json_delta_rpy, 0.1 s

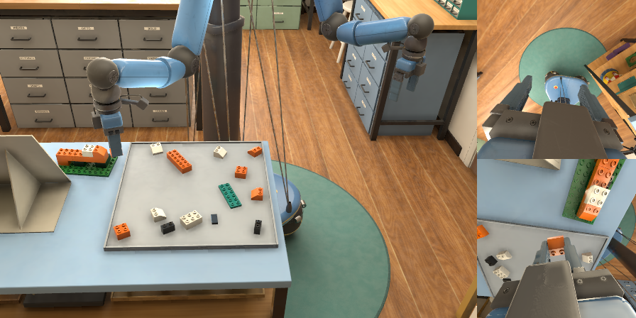R 202 -655 972, 0 0 -100, -94 35 0, 30. L 551 217 983, 0 0 -100, 0 -100 0, 94. Base. Camera 1158 -1093 1698, -58 55 -60, 67 74 2

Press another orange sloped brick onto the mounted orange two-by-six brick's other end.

{"right": {"position": {"x": -15.3, "y": -6.4, "z": 2.0}, "rotation": {"roll": 0.0, "pitch": -0.1, "yaw": -3.7}, "grip": 0.00}}
